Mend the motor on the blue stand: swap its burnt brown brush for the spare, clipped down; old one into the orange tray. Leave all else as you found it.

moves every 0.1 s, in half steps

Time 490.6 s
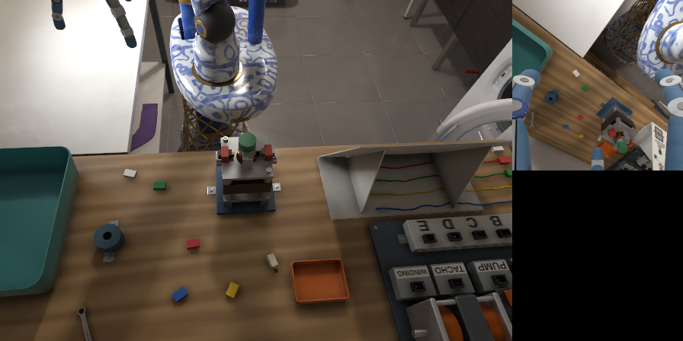C558 R436602388500600500597500524142t500418647i571541647m429541647e462564461

hold
R512506491t500506500i495497500m505497500
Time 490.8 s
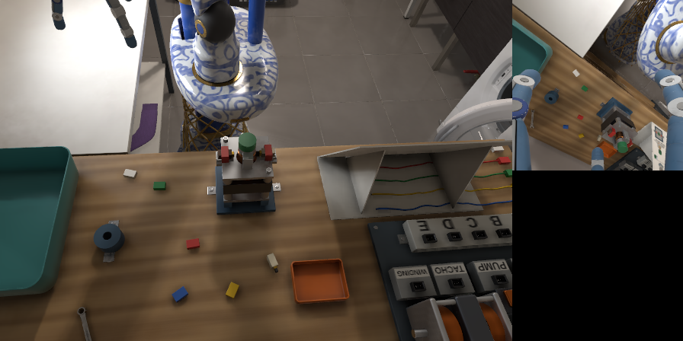C558 R436602388500600500597500524142t500418647i571541647m429541647e462564461

R532518477500502500500t500512500i490494500m510494500
R553530464500504500500t500511500i490494500m510494500
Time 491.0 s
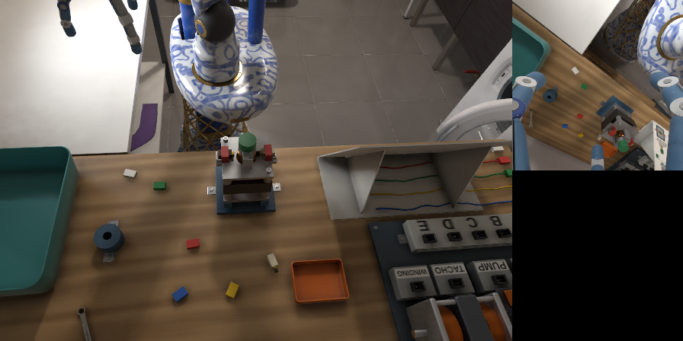C558 R441605385500600500597500523130t500427647i563536647m437536647e463564460

R569538452500506500500t500509499i491495499m509495499
R578542445500506500500t500506500i491495500m509495500
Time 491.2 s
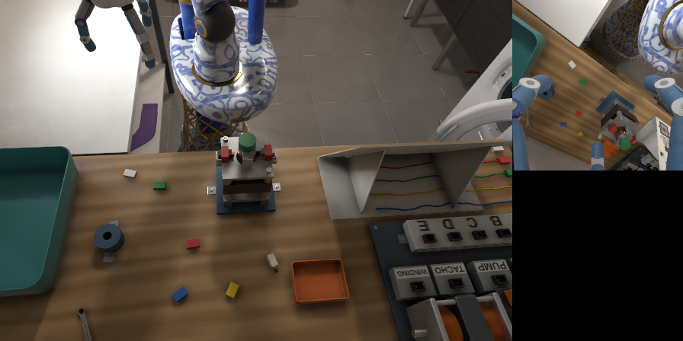C558 R449609379500600500598500521119t500432647i558533647m442533647e466563457

R583544444498506499500t500505500i490495500m510495500
R583546444498506499500t500506500i490494500m510494500
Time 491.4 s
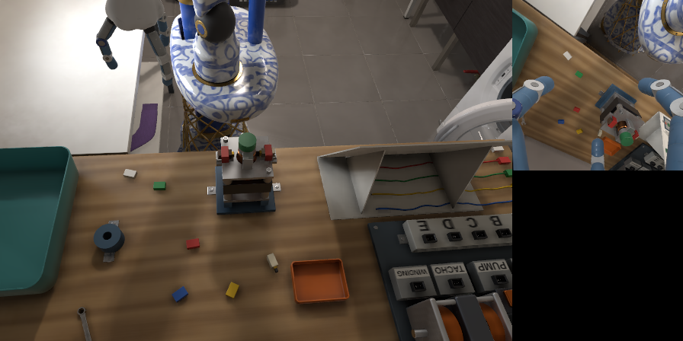C558 R458614373500600500598500519108t500435647i552530647m448530647e470563453

R584546442498506499500t500507500i490494500m510494500
R585546440498506499500t500508500i490494500m510494500
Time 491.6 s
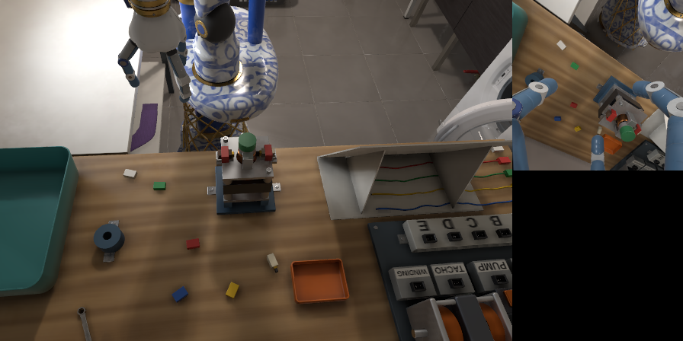C558 R467619366500600500599500517096t500440647i546527647m454527647e476562448

R584546442498506499500t500508500i490494500m510494500
R581546443498506499500t500508500i490494500m510494500
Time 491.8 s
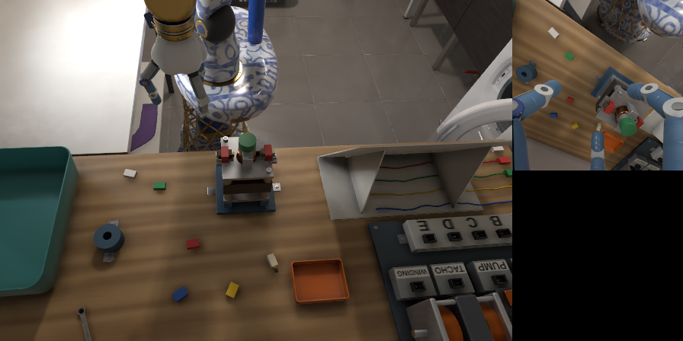C558 R476625360500600501599500514083t500445647i541523647m460523647e483563442

R578548445498506499500t500508500i490494500m510494500
R563554455498506499500t500509500i489494500m511494500
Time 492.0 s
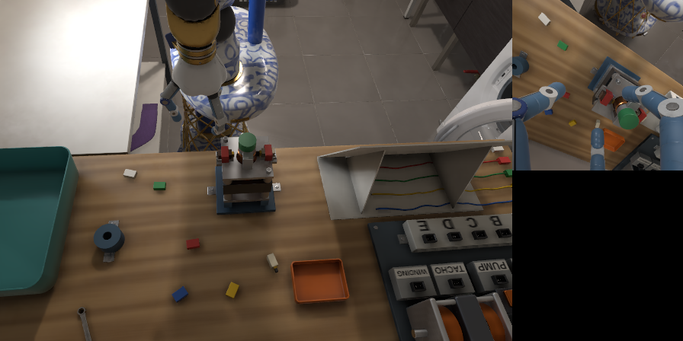C558 R484630354500600501599500512071t500450647i535520647m465520647e490565436

R547560467t500510500i491495500m509495500
R527558481t500512500i495497500m505497500
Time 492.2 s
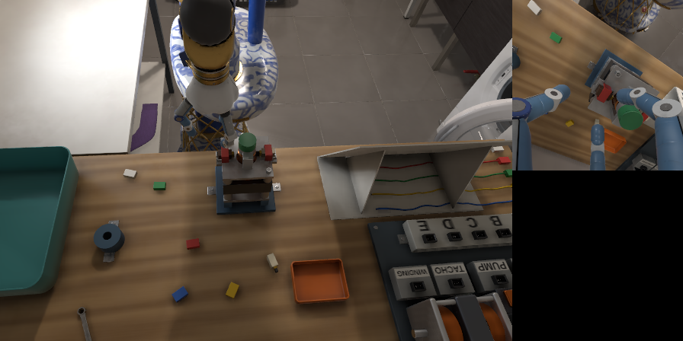C558 R489637351500600501599500511058t500456647i529517647m471517647e494566432

R511550493t500512500i497498500m503498500e517506491
R501532498t500505500
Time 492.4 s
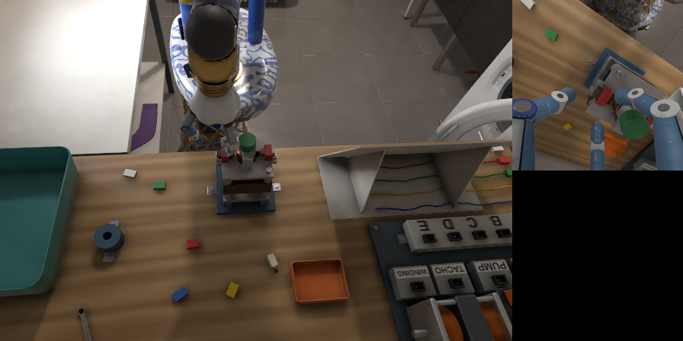C558 R489642351500600500599500511051t500464647i528516647m472516647e496567430

R500512500t500507498i488493496m512493496
Rt500503500i499500500m501500500
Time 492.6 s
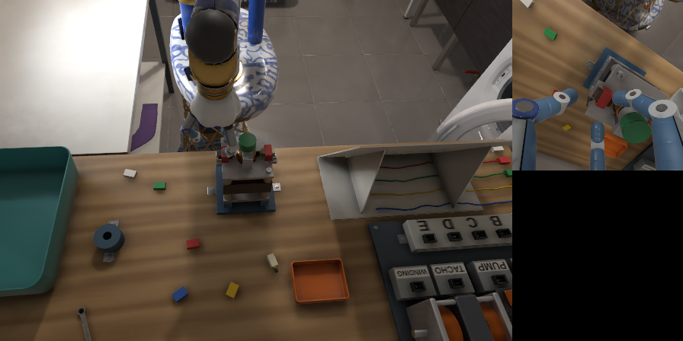C558 R489643351500600500599500511041t500466646i523513645m477513645e497567430

Rt500506499i494497498m506497498
R500500500t500502501i505503502m495503502
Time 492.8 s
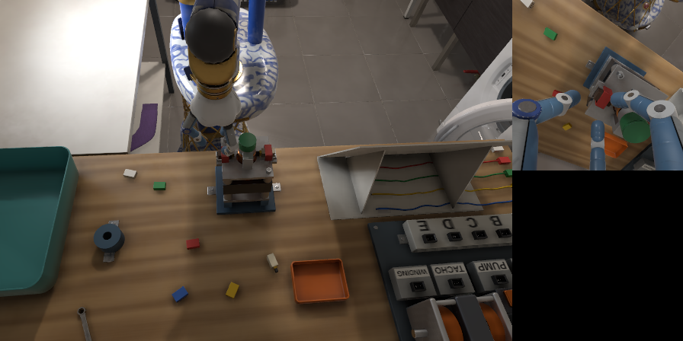C558 R489643351500600500599500511039t500469646i522513645m478513645e497567430

R501512498i504502501m496502501
R504530498
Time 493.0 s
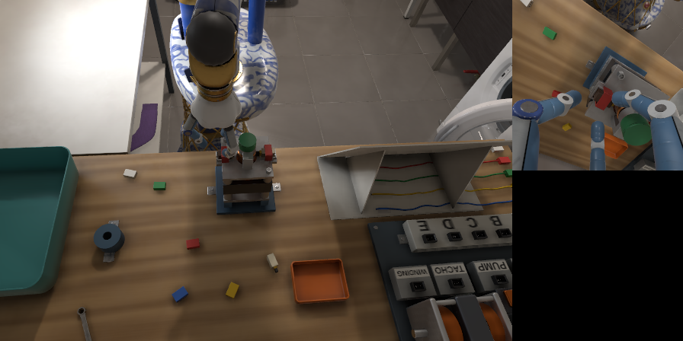C558 R489645351500600500599500511044t500469647i525515647m475515647e497567430

R504538498
R501534498
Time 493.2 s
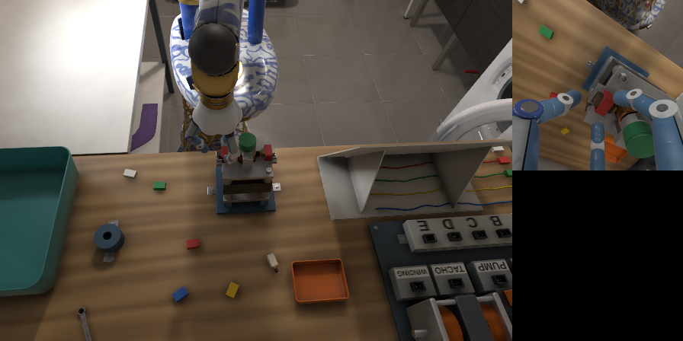C558 R490649350500600500599500511045t500469647i526515647m474515647e498568429

R500528500
R499522502
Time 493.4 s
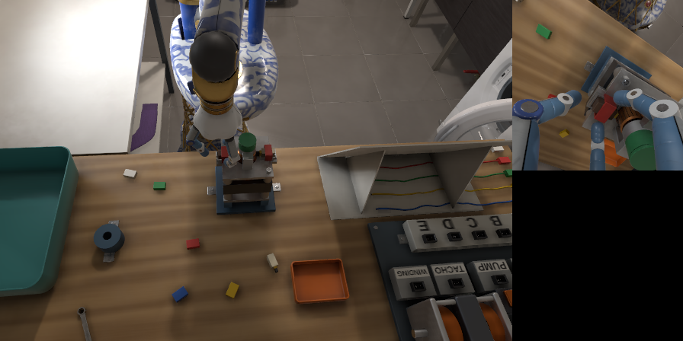C558 R490652350500600500599500511046t500469647i527515647m473515647e499568428

R500514500
hold
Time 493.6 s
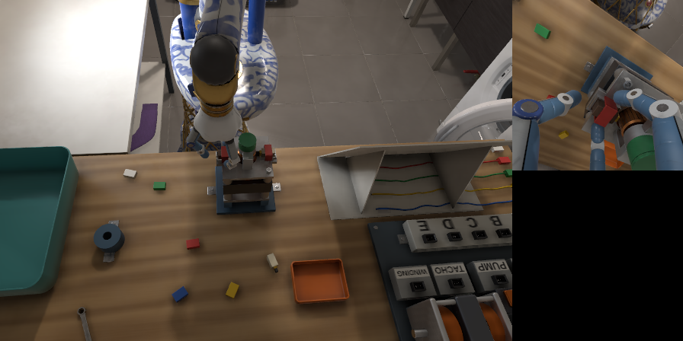C558 R490654350500600500599500511046t500469647i527515647m473515647e499568428

hold
Ri499500500m501500500
Ri491495500m509495500
hold
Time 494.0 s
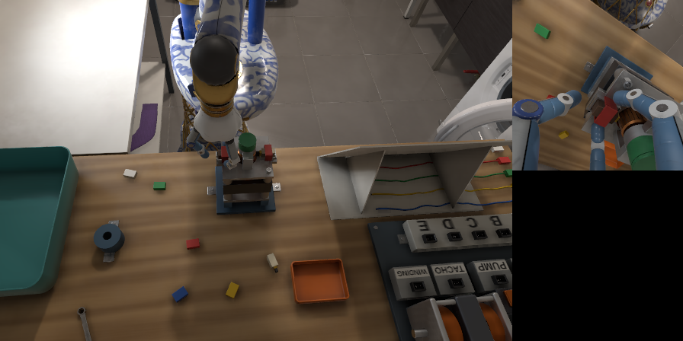C558 R490653350500600500599500511043t500469647i525515647m475515647e499568428

Ri492495500m508495500
Ri494496500m507496500
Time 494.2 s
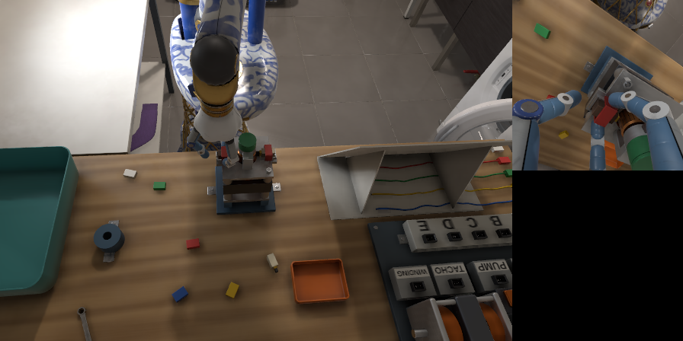C558 R490653350500600500599500511037t500469647i521512648m479512648e499568428

Ri490495498m511494498
Ri488494497m512493497
Ri485493495m515493494
Ri483493493m517493493
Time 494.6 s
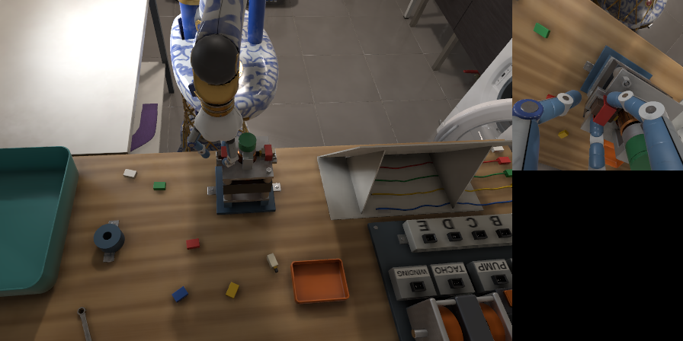C558 R490653350501600500599499511034t500469647i520510648m480510649e499568428

Ri483495493m517495493
Ri482496493m518496493
R496502500499502502500
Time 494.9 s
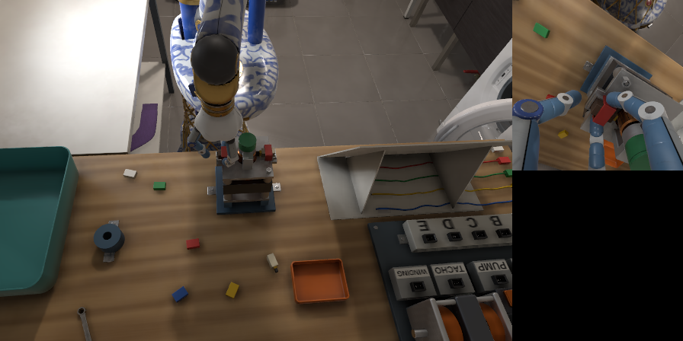C558 R490653350500600500599500511034t500469647i520510648m480510649e499568428

hold
R496500500500500500500
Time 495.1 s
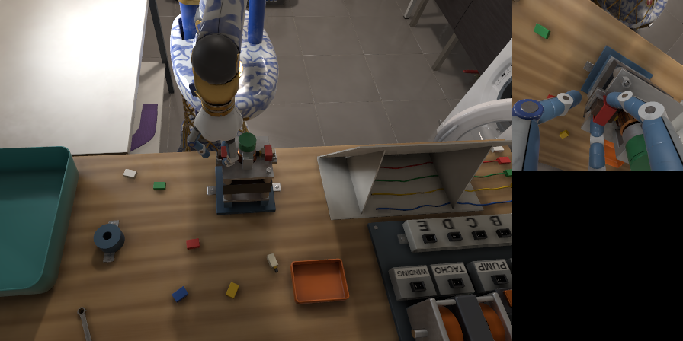C558 R490653350500600500599500510034t500469647i519510648m480510649e499568428

hold
hold
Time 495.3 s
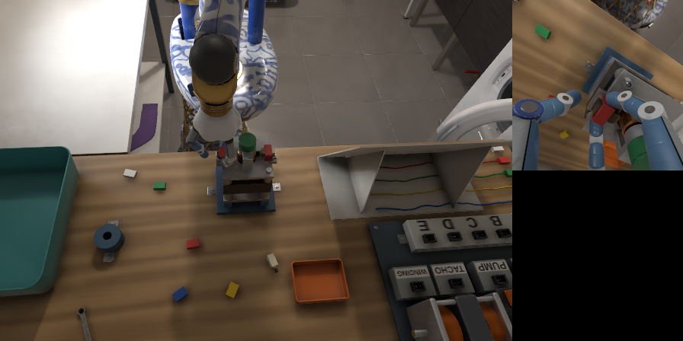C558 R490653350500600500599500510034t500469647i519509648m480509649e499568428

R504488500
R504472500
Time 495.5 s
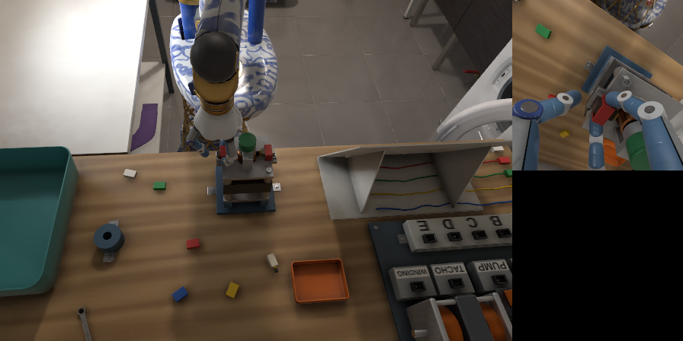C558 R490651350500600500599500511034t500469647i519509648m480509649e498568428

R495456497
R482446487
